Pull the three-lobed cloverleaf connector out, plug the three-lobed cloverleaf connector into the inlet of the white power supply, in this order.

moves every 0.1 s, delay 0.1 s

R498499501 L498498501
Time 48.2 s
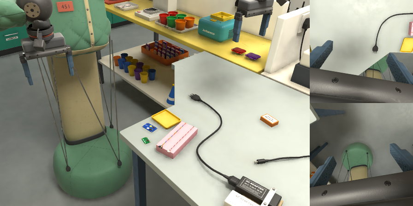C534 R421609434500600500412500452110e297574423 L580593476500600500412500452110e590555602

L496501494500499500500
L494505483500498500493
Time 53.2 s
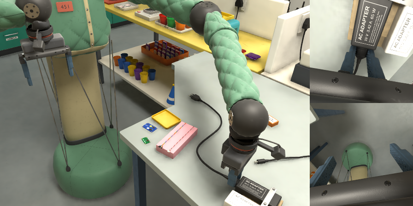C534 R421610434500600500412500452110e297574423 L554657377501600500436500423023e544581504

L491497508
L491498509
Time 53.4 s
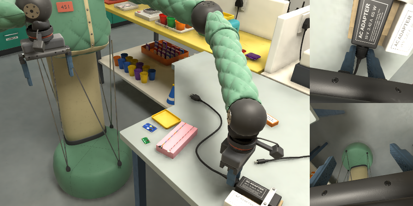C534 R421610434500600500412500452110e297574423 L554657377501600499436501423023e546581505

L493498508
L495498506
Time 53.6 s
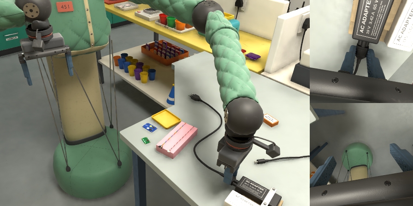C534 R420609434500600500412500453110e296574423 L551657379501600500436501423023e547581506

L495500506
L496500505
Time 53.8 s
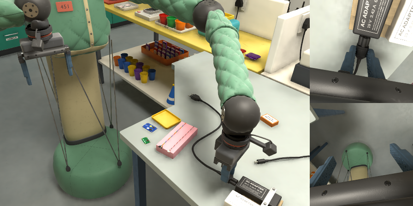C534 R420609434500600500412500453110e296574423 L550657380501600500436501423023e548581507

L497499505
R500498502
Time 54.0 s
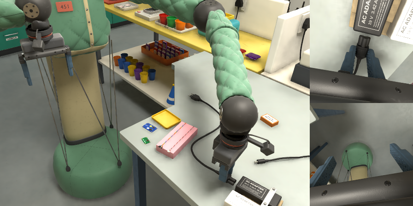C534 R420609434500600500412500452110e297574423 L549657381500600500436501423023e548581507

hold
hold
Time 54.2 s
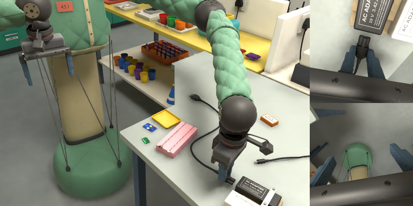C534 R420609434500600500412500452110e297574423 L549657381500600500436501423023e549581508

hold
hold
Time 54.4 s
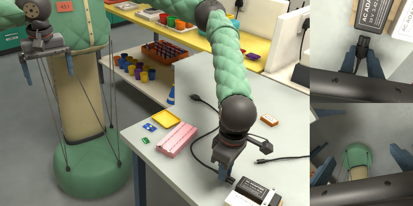C534 R420609434500600500412500452110e297574423 L549657381500600500436501423023e549581508

hold
L500497503
hold
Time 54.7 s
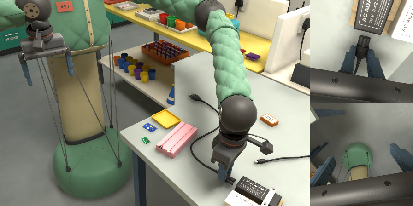C534 R420609434500600500412500452110e297574423 L549657381500600500436501423023e549581508

L500497503
hold
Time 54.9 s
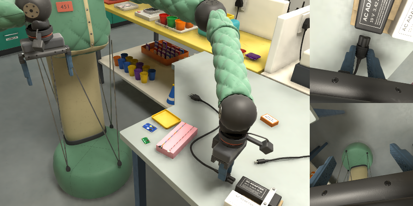C534 R420609434500600500412500452110e297574423 L549657382500600500436501423023e549581508

hold
R511500495502501497500 L500494501498499503500
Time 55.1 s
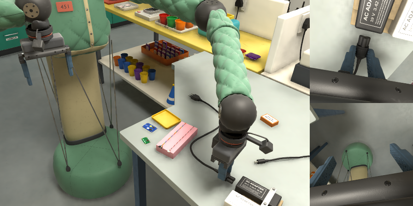C534 R420609434500600500412500452110e297574423 L549657382500600500436501423023e549581508

R523502487505503494494 L499490500496499506500e496504497
R535504479508504491500 L499486500494498510500e500504499
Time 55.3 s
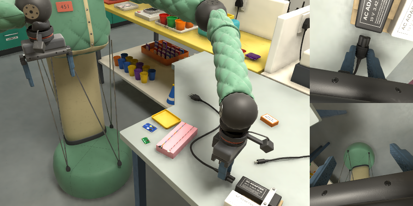C534 R423610432503600502412504453110e297575423 L549655382498600498437497422023e550581509

R543505474510505488487 L498483499494497512500
R547505471511506487500 L499481499493497513500
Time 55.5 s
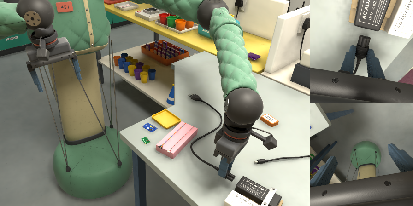C534 R431611427510599509411513457097e301577422 L548653381490599494439489422023e552580511

R547505471511506487494 L497482499492498514500
R547505471510506487500e528521493 L497482500492497514500
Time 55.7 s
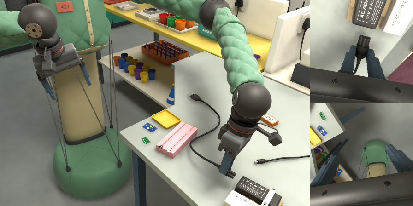C534 R439612422517597515411522461097e305581420 L548650381483598490441482421023e555581513

R548504470510506486494e532520493 L498483500493497514500
R547504470510506486500e533522494 L498485499493497513500
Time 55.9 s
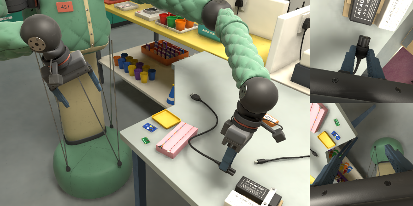C534 R448613416527594522411533467091e310585419 L547647380474595484445472422023e557583517

R547504471511506486493e534525495 L499486498492497513500
R547503471511506487500 L499486498492497514500
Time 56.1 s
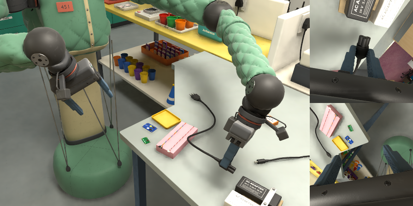C534 R461615407539587529415546476078e316588418 L547643379464590478451461422023e559585519

R547504470511506487494 L499487499492497514500
R547503469510506486500 L499486499493497513500
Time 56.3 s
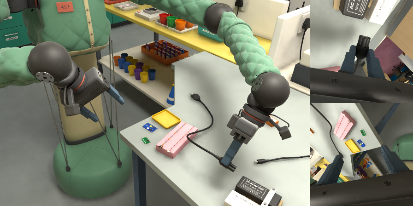C534 R471616400548581534419556484072e323593417 L546640379455585472457452424023e561588521

R546503470510507487494 L498487499493498513500
R546502470510507487500 L498486498492498513500
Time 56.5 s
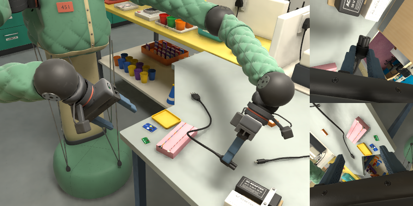C534 R481617393557573538424564492066e330598417 L546638378448579467463444426023e562591524

R546503470510506486493 L499487499492497514500e494517496
R545503470511506487500 L499486498493497514500
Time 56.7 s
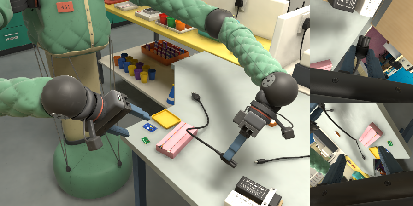C534 R491618387565564541430571500059e339603417 L546635377441571461470437429023e563594526

R546502469511506487494 L499486499493497513500
R545502470510507487500 L499486498493497513500
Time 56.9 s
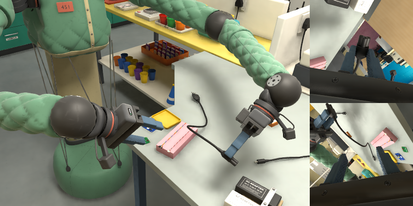C534 R500619380572554543437577510053e348608418 L546633377435563457479431431023e563597527

R544502473510507487493 L500486499492497513500
R542501479511506486500 L499485498492497513500
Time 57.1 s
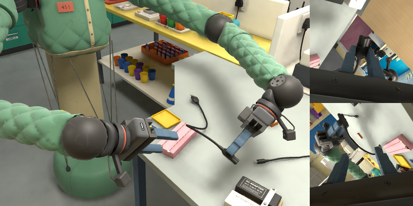C534 R510620373579543543445581518046e359612419 L546630376431554452487425435023e564600529

R541501486511506486494 L499485499493497513500
R538500495511507486500 L498485498493498513500
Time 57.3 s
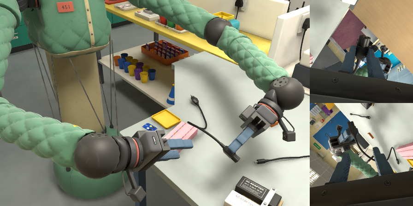C534 R517620369583534544452584525046e369615421 L546628376428547449494422438023e564604530

R536498503511507486500 L498486498492497513500
R530499508511507487500 L498487499493497512500e488515490
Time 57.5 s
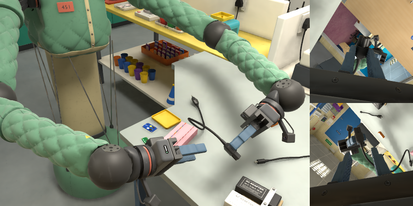C534 R527621368589520542464586536040e378619425 L546625375424535445504418443023e563608531

R526498510509506489500 L499488499494498511500
R517498507507504492500 L499490499496498508500
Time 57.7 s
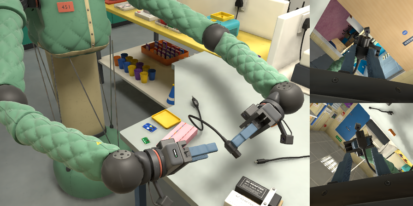C534 R534621369592509539473586544040e384624428 L547622375423525442513416447023e562611532

R512498505505503494500 L498493499497499505500
R504498502
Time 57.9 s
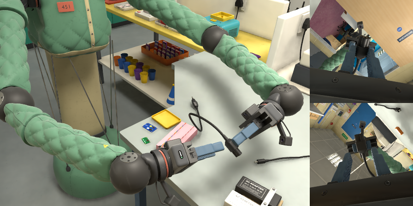C534 R538621370593502537479585549040e387628431 L547621374422519440518416450023e562614532

R500497502 L498497501
hold
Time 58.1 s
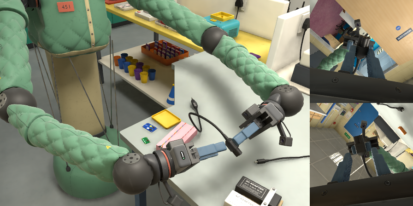C534 R539621371593500536481584550040e388629432 L547621374422518440519415450023e561614532

hold
hold
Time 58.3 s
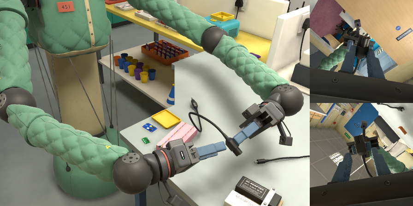C534 R539621371593500536481584550040e388629432 L547620374422518440518415450023e561614532

hold
L498498500
L496498499
hold
